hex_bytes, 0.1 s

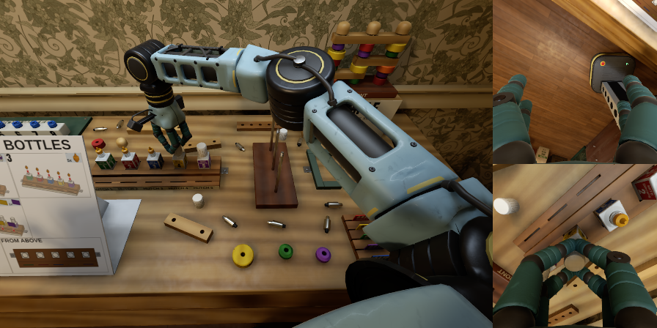R -190 411 445, 1 100 0, -80 1 59, 0, tips 19 -5 131, 19 5 131, -19 6 130, -19 -5 130. L -486 278 -45, 0 100 0, 86 0 51, 112, tips 19 66 131, 19 -66 131, -19 -66 131, -19 66 131. Base. Head -30 48. Camera 519, 0 74 67, 100 0 0

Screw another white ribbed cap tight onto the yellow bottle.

800800800803802AA7FFF800800800800800800800800800800800800800800800800800800000800800800800800800800800800800800800800800800800800
